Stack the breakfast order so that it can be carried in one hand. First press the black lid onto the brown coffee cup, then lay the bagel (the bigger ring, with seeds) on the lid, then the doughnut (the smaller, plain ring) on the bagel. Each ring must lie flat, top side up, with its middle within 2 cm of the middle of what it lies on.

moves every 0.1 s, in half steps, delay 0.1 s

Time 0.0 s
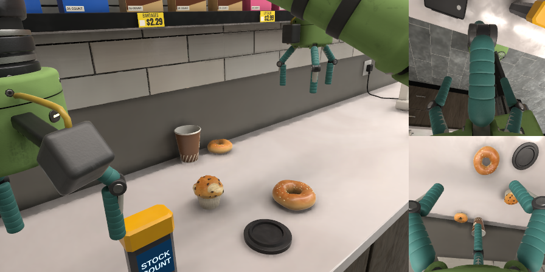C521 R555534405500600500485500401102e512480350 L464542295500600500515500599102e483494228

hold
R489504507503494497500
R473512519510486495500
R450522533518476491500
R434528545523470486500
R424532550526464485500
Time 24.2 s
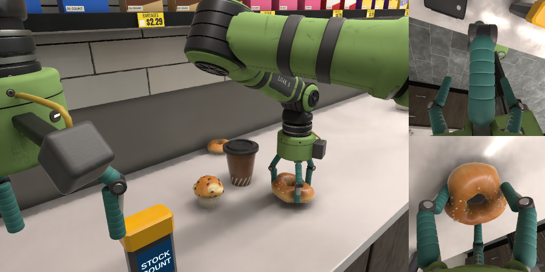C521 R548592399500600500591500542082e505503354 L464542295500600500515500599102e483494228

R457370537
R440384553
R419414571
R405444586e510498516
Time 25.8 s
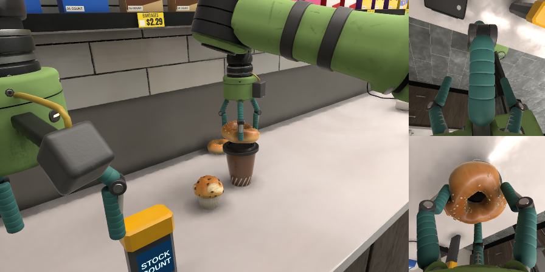C521 R519565424500600500591500542081e507498356 L464542295500600500515500599102e483494228

R499526497
R500522500
R500520500
hold
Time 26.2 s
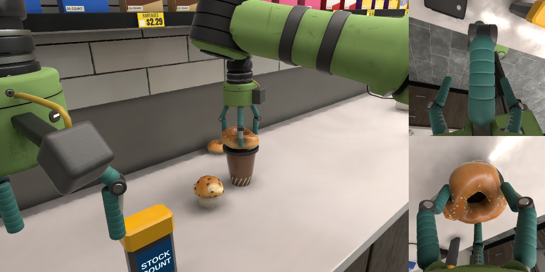C521 R519569423500600500591500542081e507500355 L464542295500600500515500599102e483494228

hold
hold
hold
hold
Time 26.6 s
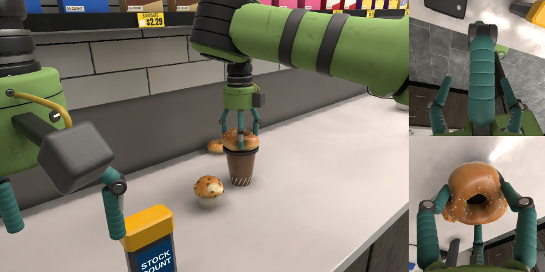C521 R519571423500600500591500542081e506501356 L464542295500600500515500599102e483494228

R500500500500500500521
hold
hold
hold
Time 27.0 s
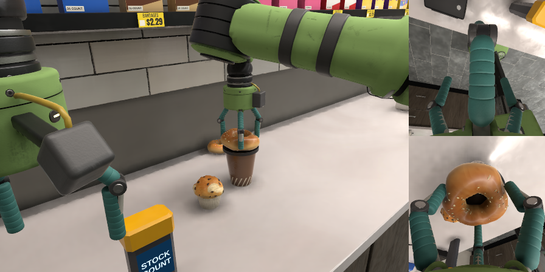C521 R519571423500600500591500542101e506501356 L464542295500600500515500599102e483494228

hold
hold
hold
hold
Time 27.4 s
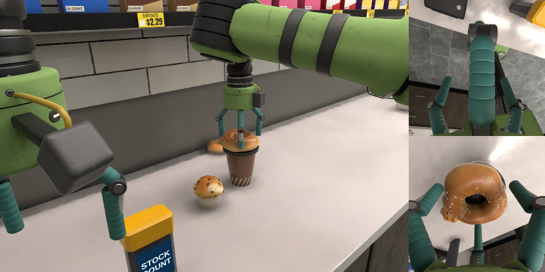C521 R519571423500600500591500542102e506501356 L464542295500600500515500599102e483494228

hold
R500482500
R502464501
R505446506
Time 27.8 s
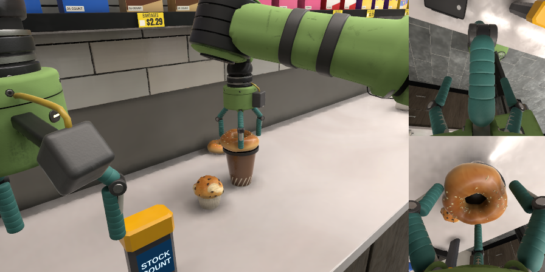C521 R519570423500600500591500542102e506501356 L464542295500600500515500599102e483494228

R512442514502500501500
R531454541507500504500e526472525
R552470568512502508500e540478548
R569484595518502510500e553486566
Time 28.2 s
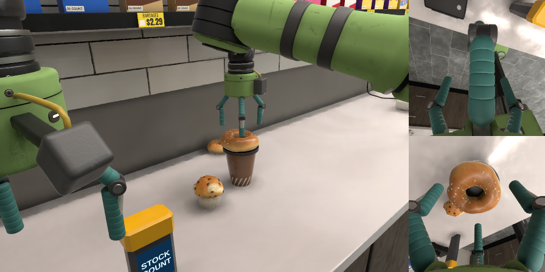C521 R521562425500600501591500542102e508497356 L464542294500600500515500599102e483494228

R575494609519500512500e563496574
R567504617525500514500e565506574
R546518621529500515500e564514570
R514534617534500519500
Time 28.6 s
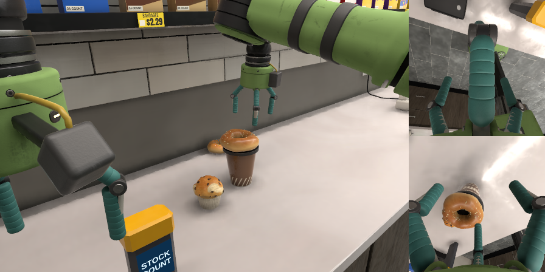C521 R531560441494599511591501542102e517495367 L464542295500600500515500599102e483494228

R482552612538500520474
R450566600539500523500
R428574591540500521460
R414578582538502520468
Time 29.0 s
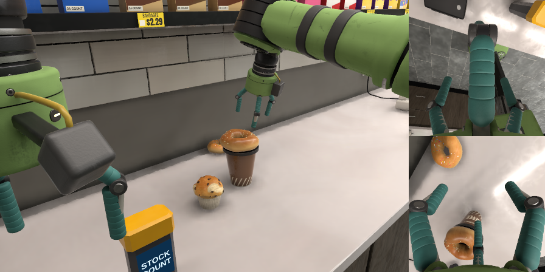C521 R532567459484594528591503542082e524500376 L465542295500600500515500599102e483494228

R409578577538502520466
R411578571535502521500
R417572566533500521460
R431560554526500516500
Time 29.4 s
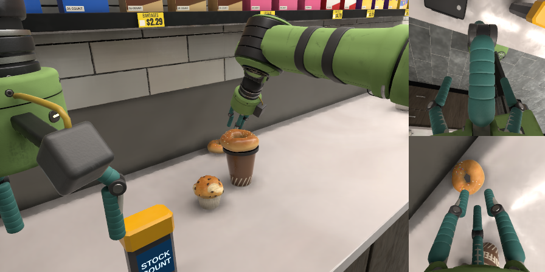C521 R519579471474585546590504543025e525511378 L464542295500600500515500599102e483494228

R450544541521500513500
R468526522
hold
hold
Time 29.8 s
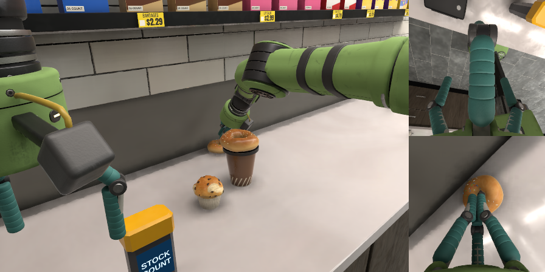C521 R510587479468576556590506543002e528521381 L464542295500600500515500599102e483494228

hold
hold
R500502500
hold
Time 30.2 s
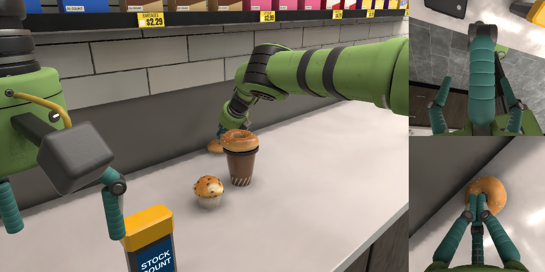C521 R509587479467575557590506543002e528521381 L464542294500600500515500599102e483494228

R499504502
R496514505
R495526509
R495534511
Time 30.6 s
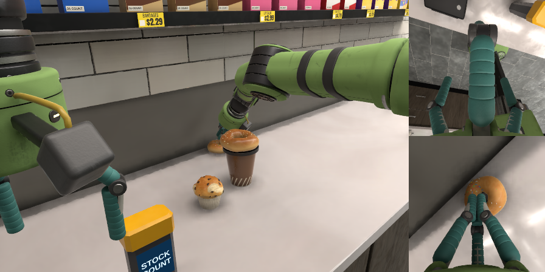C521 R508588479467575557590506543002e529522381 L464542294500600500515500599102e483494228

R498532508501500498500
R512522495493500496500
R530510478486500491500e497486501
R550502459475500486500e491468501
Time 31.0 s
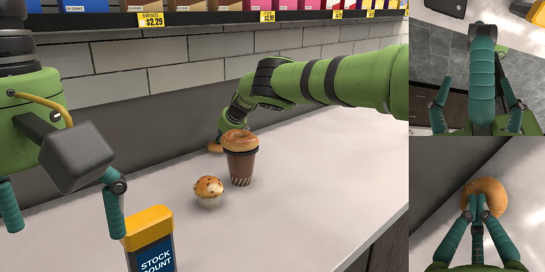C521 R508593481468576557590505543002e532527382 L464542295500600500515500599102e483494228

R563500446468500482500
R569500440465500479500
R574500437463500478500
R574500435461500477500
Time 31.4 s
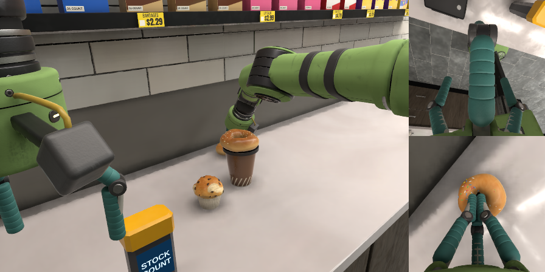C521 R517593474475586545590504543002e530522382 L464542294500600500515500599102e483494228

R576500436461500477500
R576500436461500477500
R576500436461500477500
R576500438461500477500
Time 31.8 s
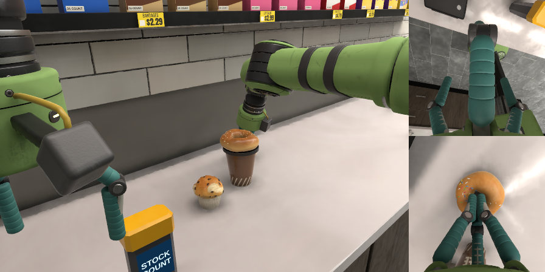C521 R528593464485595527591502542002e530520381 L464542294500600500515500599102e483494228

R571500438462500480500e517498507
R560500447468500482500e517500512
R548498458475500486500
R531490474484500491500
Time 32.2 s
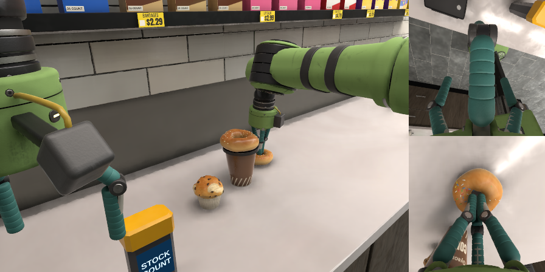C521 R539593454496600507591500542002e532519383 L464542295500600500515500599102e483494228

R516478488491500495540
R506472495496500499540
R500472500498500499540
R500482500500500500540
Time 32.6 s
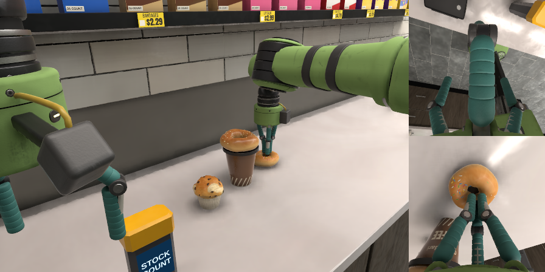C521 R543590451500600500591500542013e533518383 L464542295500600500515500599102e483494228

R500490500500500500540
R500498500500500500540
R500500500500500500540
R500500500500500500520
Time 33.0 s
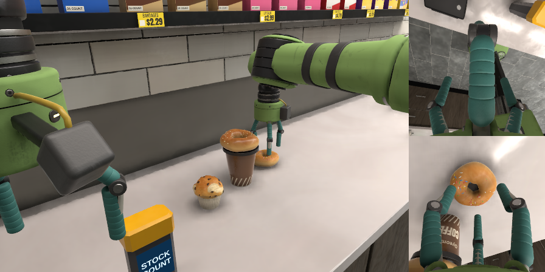C521 R543588451500600500591500542082e532517383 L464542295500600500515500599102e483494228

R500500500
hold
hold
R494516505
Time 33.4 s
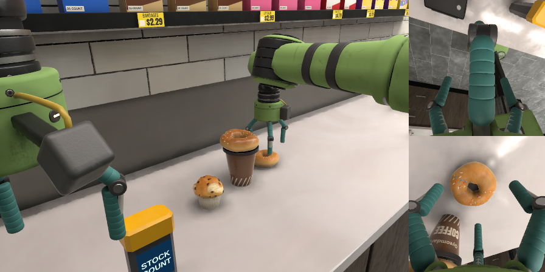C521 R543588451500600500591500542102e532517383 L464542295500600500515500599102e483494228

R491534510
R491552510
R493560508
R497556503
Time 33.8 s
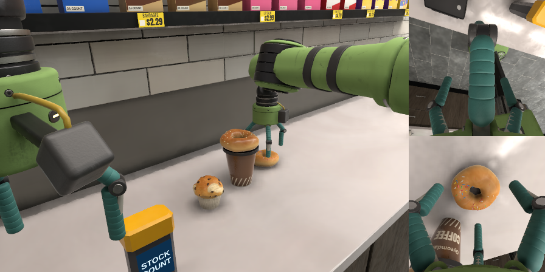C521 R542592452500600500591500542102e534520384 L464542294500600500515500599102e483494228

R497546501502500501476
hold
R500510500
R500500500
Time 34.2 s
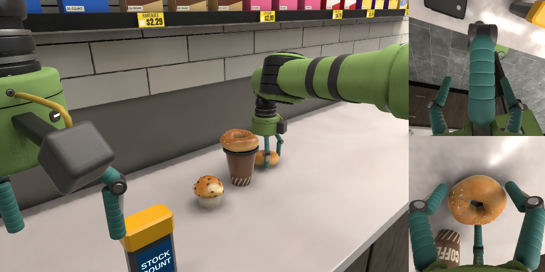C521 R542600452500600500591500542086e536525385 L464542295500600500515500599102e483494228

hold
hold
hold
R500482500
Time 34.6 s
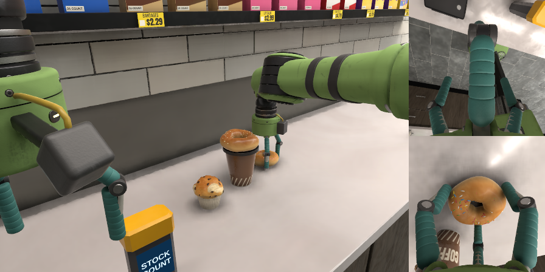C521 R542600452500600500591500542083e536525384 L464542294500600500515500599102e483494228

R501462498498500499500e492470498
R504434493e481448492
R507412485
R513392479
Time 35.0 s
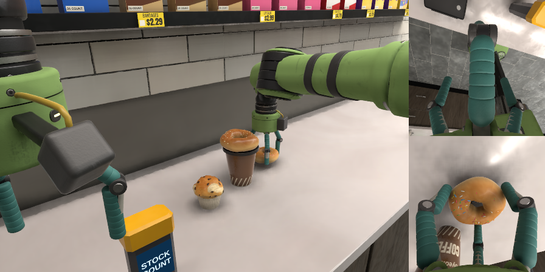C521 R542595452500600500591500542082e535522384 L464542295500600500515500599102e483494228

R515376471
R513368466
R505368458e461418463
R481384446
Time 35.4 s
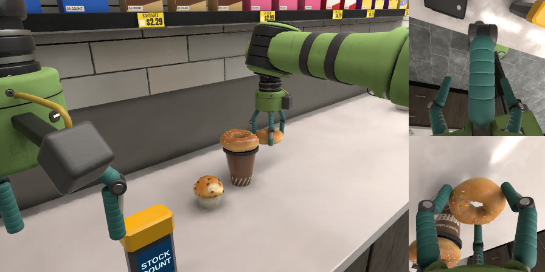C521 R544577448500600500591500542082e529510381 L464542295500600500515500599102e483494228

R452404431
R422438421
R399466419
R394490423e430488416
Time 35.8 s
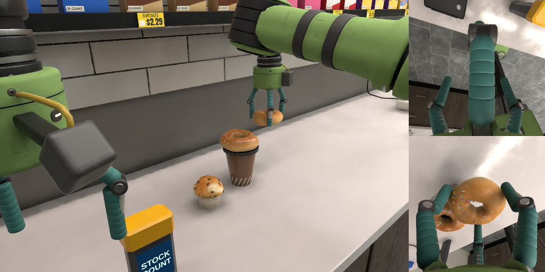C521 R539561439500600500591500542082e520500372 L465542295500600500515500599102e483494228

R400500430
R421502444
R443500460
R468502475
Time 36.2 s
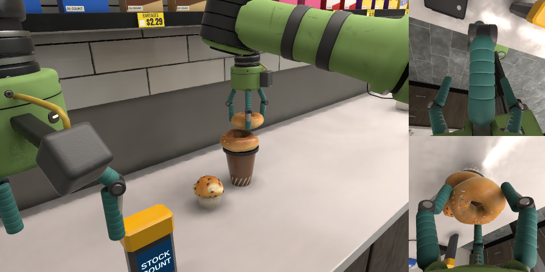C521 R523560428500600500591500542082e509498359 L464543295500600500515500599102e483494228

hold
R493502496
R498500499
hold
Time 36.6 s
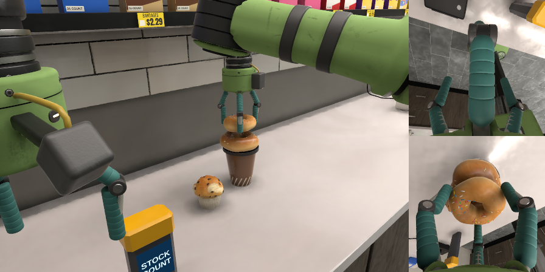C521 R519560425500600500591500542082e507499356 L464542295500600500515500599102e483494228

hold
hold
hold
R502508501
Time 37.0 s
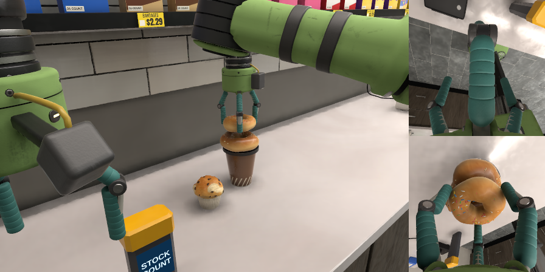C521 R519560424500600500591500542082e507499356 L464542295500600500515500599102e483494228

R502516501502500501500
R502522501
R500522500
hold
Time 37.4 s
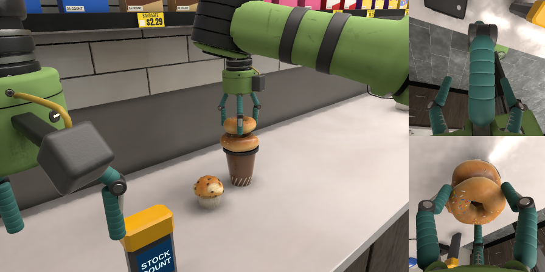C521 R519562425500600500591500542082e507500356 L464542295500600500515500599102e483494228

R500508500
hold
hold
R500500500500500500520
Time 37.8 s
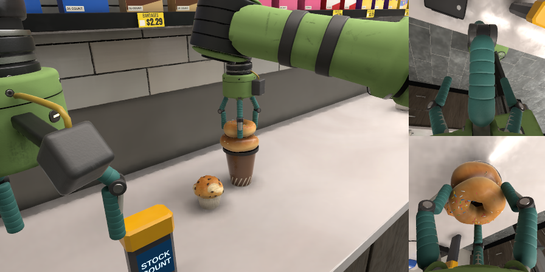C521 R519563425500600500591500542082e507501356 L464542295500600500515500599102e483494228

hold
hold
hold
R500498500
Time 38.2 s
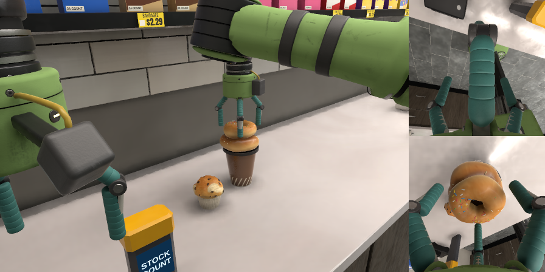C521 R519563425500600500591500542102e507501356 L464542295500600500515500599102e483494228

R500484500
R501468498
R502452494
R507446483e502464488
